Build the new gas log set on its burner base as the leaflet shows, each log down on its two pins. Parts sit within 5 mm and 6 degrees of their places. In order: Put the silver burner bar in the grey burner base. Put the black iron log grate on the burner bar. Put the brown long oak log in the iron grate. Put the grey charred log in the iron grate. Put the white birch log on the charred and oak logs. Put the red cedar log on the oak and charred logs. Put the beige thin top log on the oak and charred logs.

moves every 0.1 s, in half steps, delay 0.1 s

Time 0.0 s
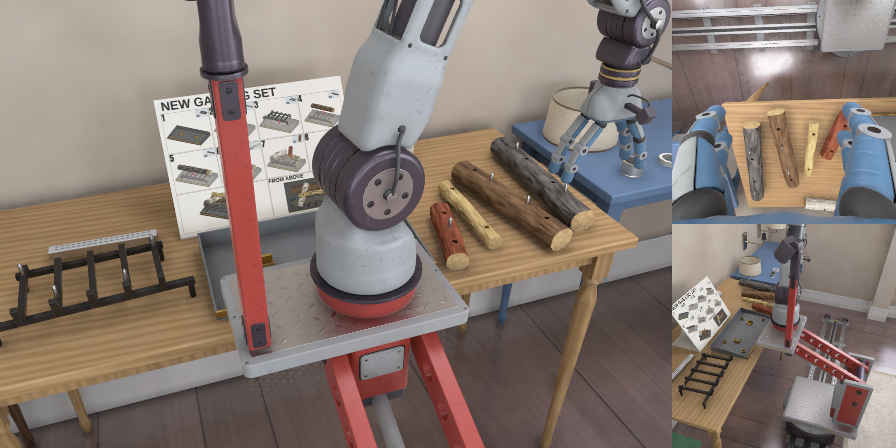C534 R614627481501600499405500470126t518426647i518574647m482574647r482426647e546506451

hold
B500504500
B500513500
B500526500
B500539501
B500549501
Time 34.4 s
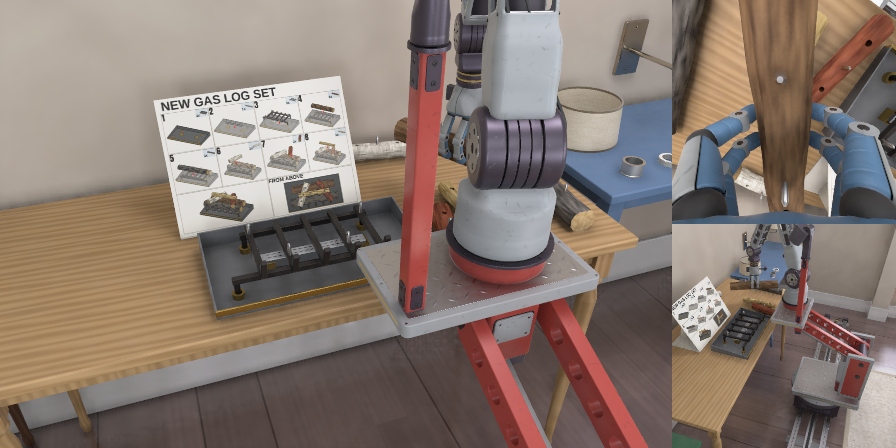C534 R565648540500600500432500426051t519466646i518533646m482533646r482466646e566505490

R399478484500464502500
R400484480500464502500
R398486478500464502500
R399490474500464502500
R400492470500464502500
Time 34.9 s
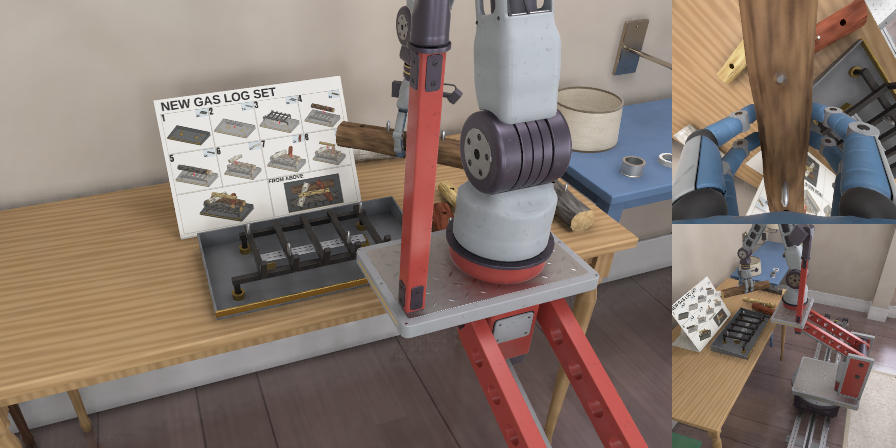C534 R538643535500600500461500408051t519466646i518533646m482533646r482466646e556503483

R401496466500464502500
R400500464500464502500
R403502461500464502500
R406506457500464502500
R407510453500466502500
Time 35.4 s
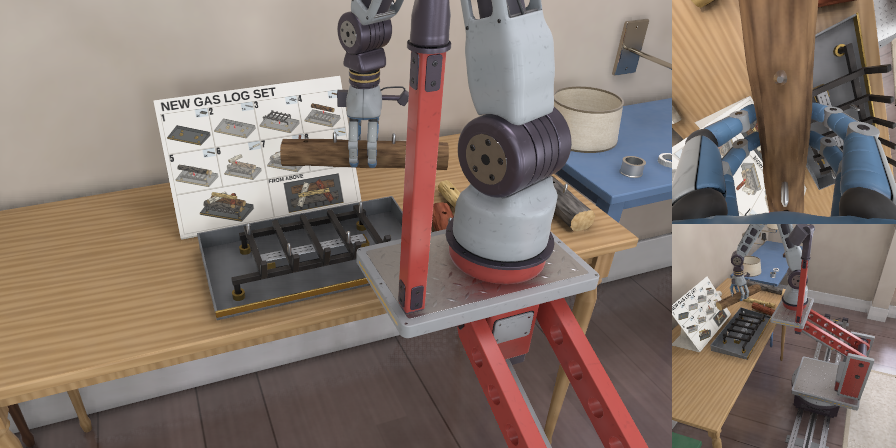C534 R511643525500600500493500400051t519466646i518533646m482533646r482466646e545504481

R408516449500466502500
R414524447500466502500
R422532449500470502500
R442540460500478502500
R467542477500486502500
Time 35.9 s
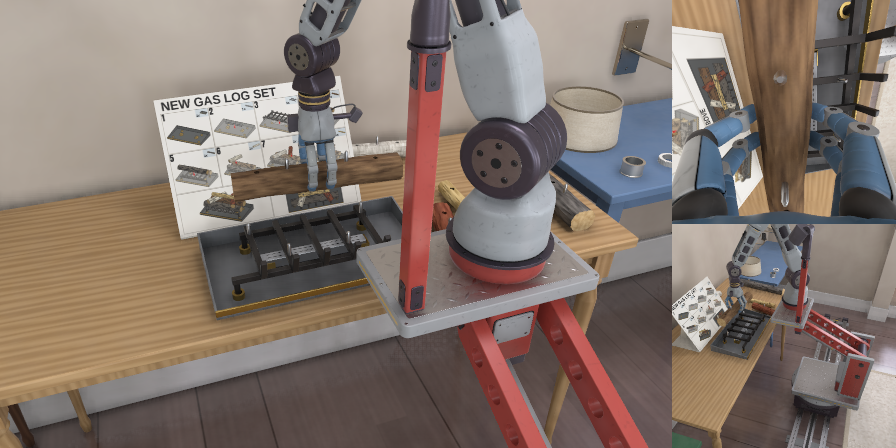C534 R488648511500600500524500403051t519466646i518533646m482533646r482466646e531508479

R486534490
R495516497
R498504500
R500498500500500500500
hold
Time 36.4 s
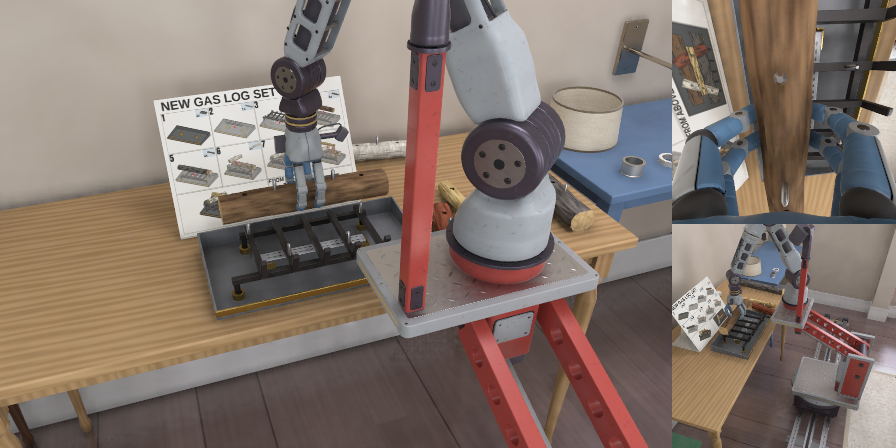C534 R483656508499600500530500405051t519466646i518533646m482533646r482466646e523512481

hold
hold
R500500500
R500504500
R502508500
R502508500
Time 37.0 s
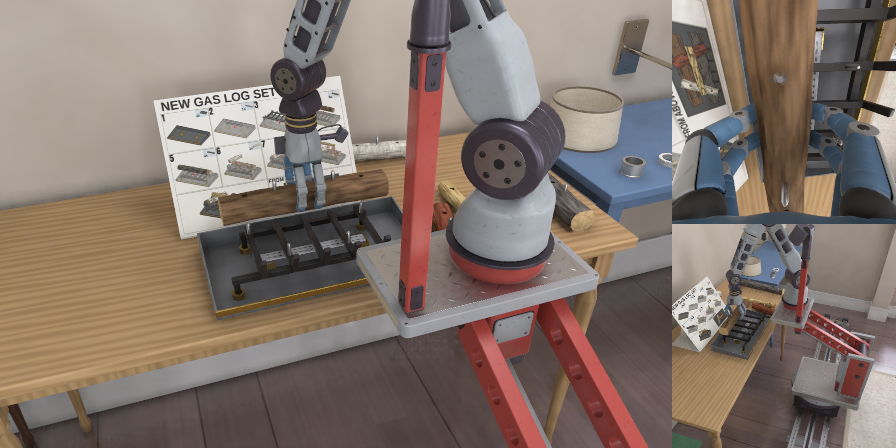C534 R483657508500600500531500405051t519466646i518533646m482533646r482466646e522512482

R500508500
R500508500
R500508500
R500508500
R500508500
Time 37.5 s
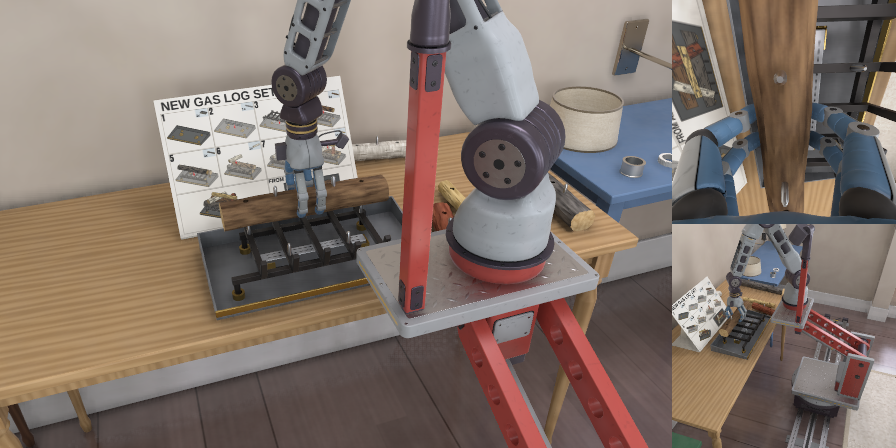C534 R483660508500600500531500405051t519466646i518533646m482533646r482466646e520514483

R500508500
R500506500
R500506500
R502508500
R502510500
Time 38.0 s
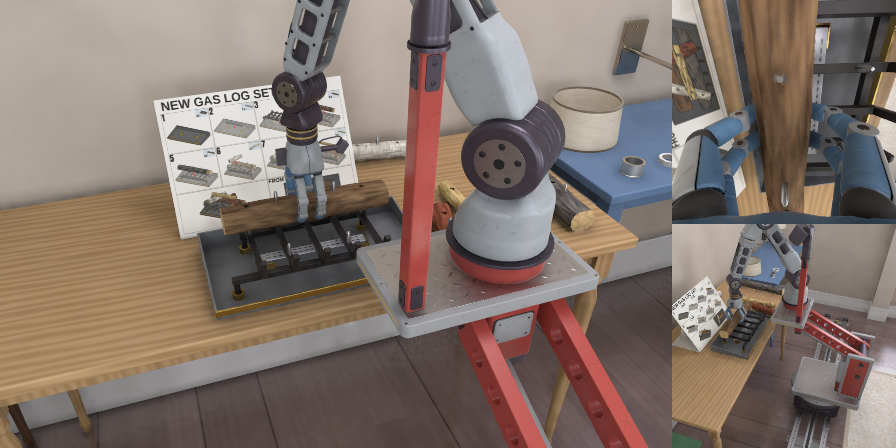C534 R483663508500600500531500405051t519466646i518533646m482533646r482466646e518515485

R500508500
R500508500
R500506500
R500506500
hold
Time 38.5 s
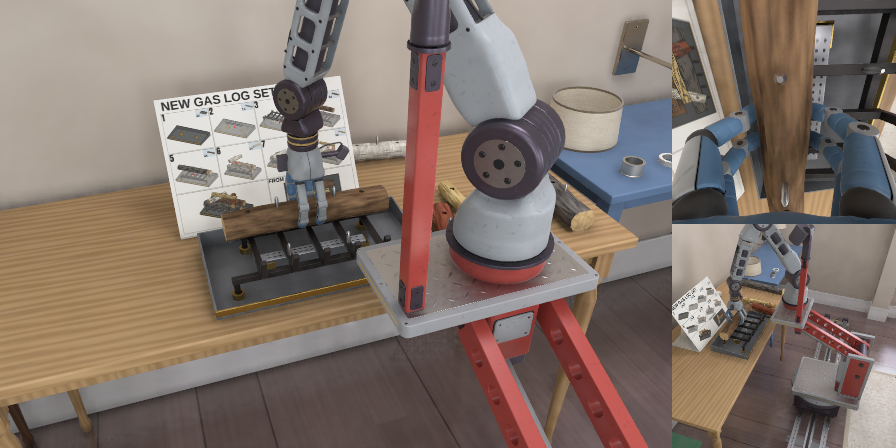C534 R483666508500600500531500405051t519466646i518533646m482533646r482466646e516517486

hold
R500502498t500516496i500477494m500477494r500523494
R500500498t500504499i500494499m500494499r500506499
R500498500t500499500i500501500m500501500r500500501
R500494500r500499500
R500480500i500501500m500501500
R504462501t500499500
R515448506502506500500t500497500i500503500m500503500r500498500
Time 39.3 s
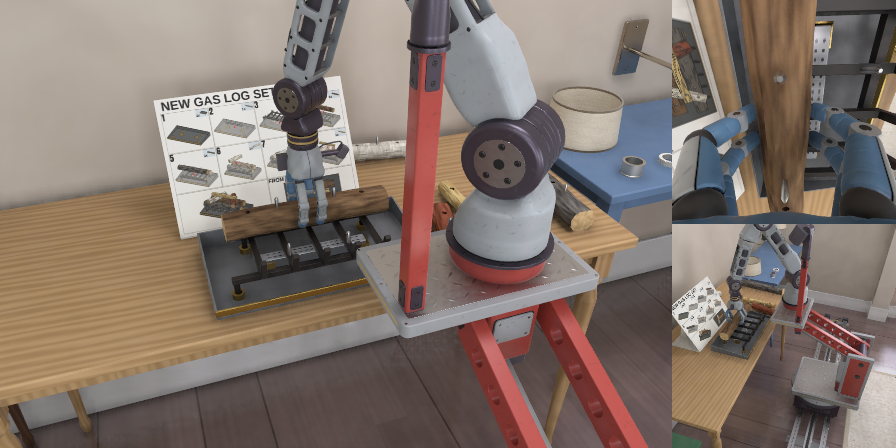C534 R483664508500600500531500405055t519464646i518535646m482535646r482464647e517516486

R532442512500512500500t500492500i500508500m500508500r500493500
R560450524500520500500t500490500i500511500m500511500r500490500
R584462534500528500500i500510500r500491500
R597472541500534500500i500506500m500506500
R601480542500534498500
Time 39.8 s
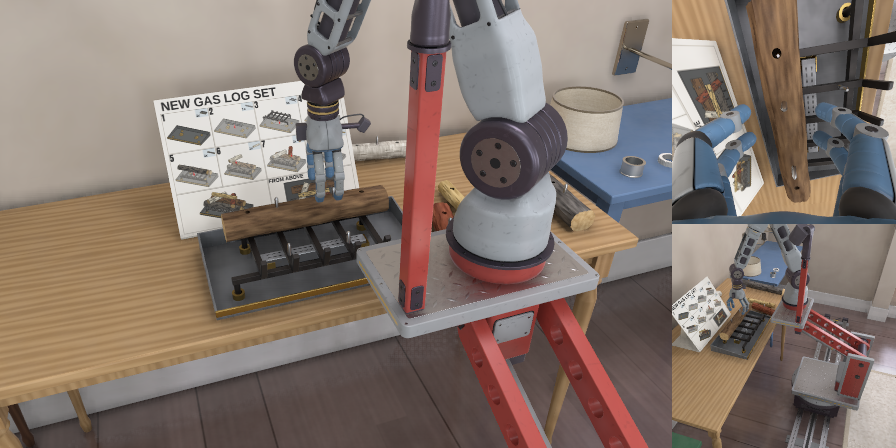C534 R496651513499600501516501401074t519454646i518544646m482544646r482456646e533508481

R601486542499534498500
R601490540500536498500
R603492543500536498500
R603494541500534498500
R604496543500534498500
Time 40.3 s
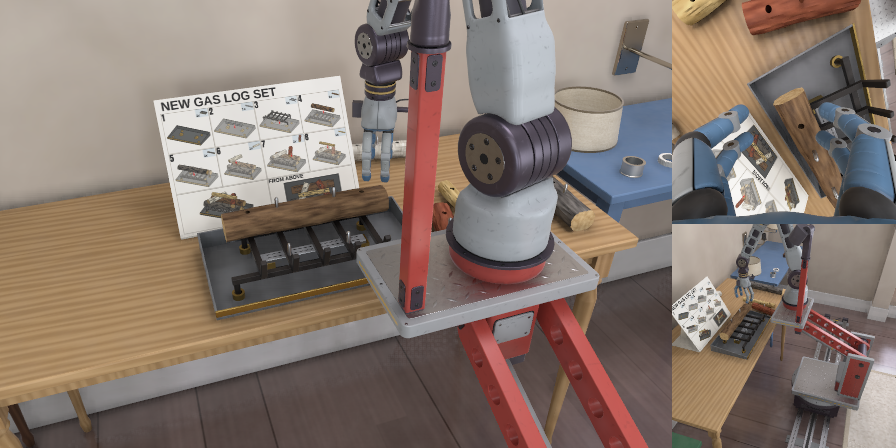C534 R523647524499600500483500401077t519453646i518547646m482547646r482453646e549504482

R604498543500536498500
R603500543500536498500
R603502543500536498500
R603502543500536498500
R602504545500536498500
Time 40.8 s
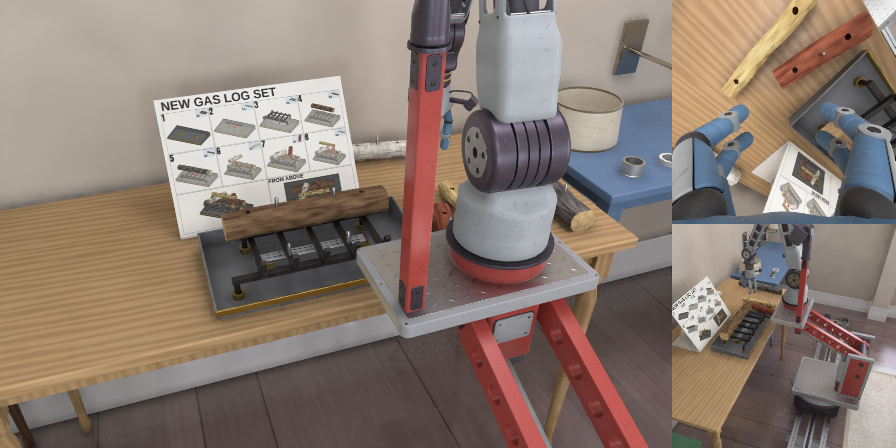C534 R551646536499600500452500412077t519453646i518547646m482547646r482453646e561504486

R602506545500534498500
R604508545500534498500
R604510543499536498500
R603512543499536498500
R602514545500536498500
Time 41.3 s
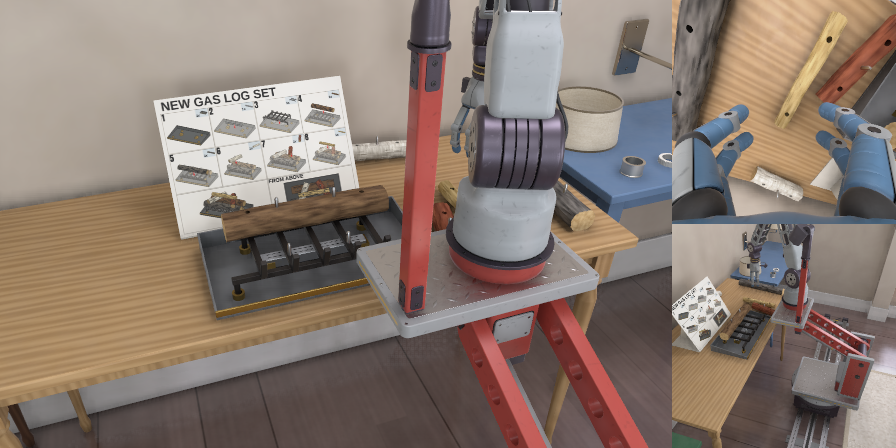C534 R579648547499600500426499433077t519453646i518547646m482547646r482453646e572507495

R602518545500534498500
R601524542500534498500
R599528542500534498500
R593538538500532498500
R582546534500528498500
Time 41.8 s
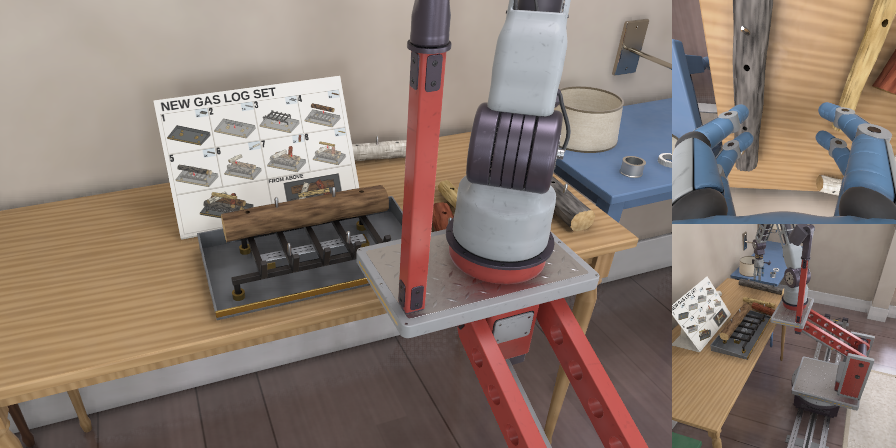C534 R607653559499600500408499461077t519453646i518547646m482547646r482453646e587515506

R558548523500520498500
R531544514500512498500
R511530505
R503512503
R500502500
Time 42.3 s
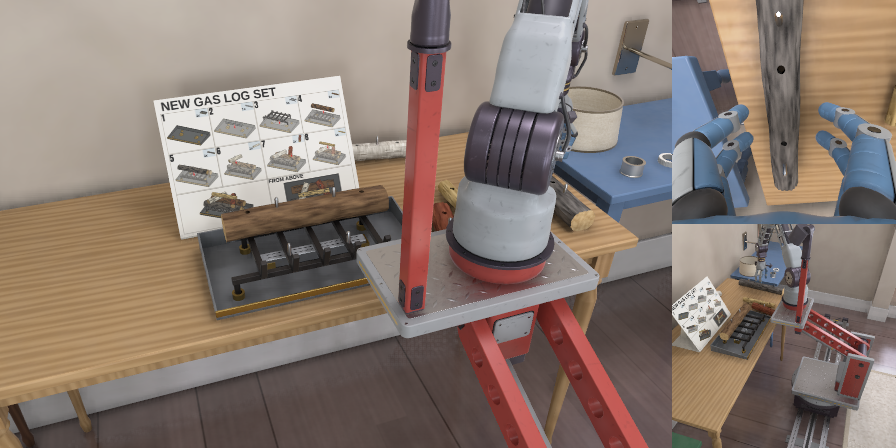C534 R620664564500600500403500476077t519453646i518547646m482547646r482453646e597524516

hold
hold
hold
R500510500t500504500i500496500m500496500r500504500
R500524500t500507500i500490500m500490500r500510500
R500542500t500502500i500498500m500498500r500501500
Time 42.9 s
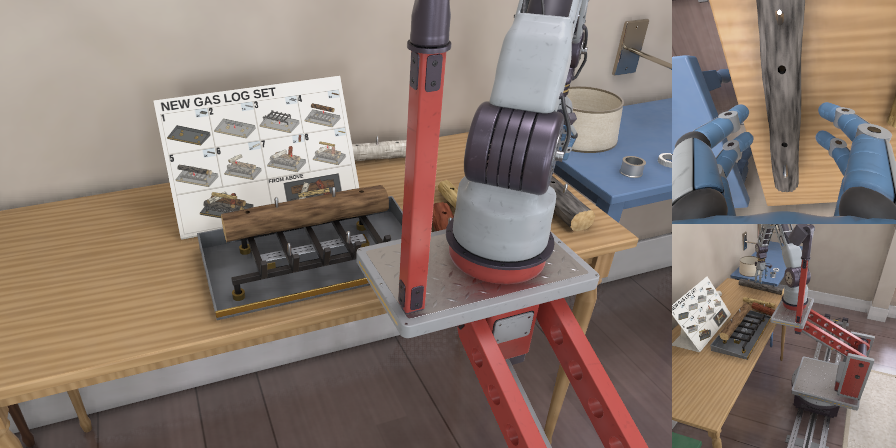C534 R620665564500600500403500476077t519454646i518546646m482547646r482454646e597525517

R500554500t500503500i500496500m500495500r500504500
R500556500t500499500i500502500m500502500r500498500
R500550500
R500536500
R500520500
